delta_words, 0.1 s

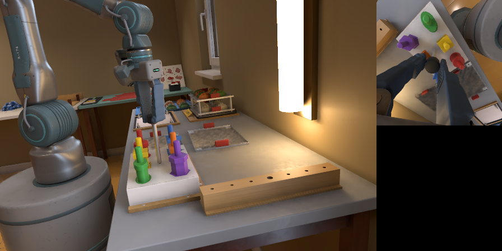R -123 154 692, 0 100 2, -70 -2 72, 30. Base. Camera 336, -3 26 96, 99 11 0

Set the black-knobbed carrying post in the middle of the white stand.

R right 6 down 1 away 3 cw 27 close 30 B500500500
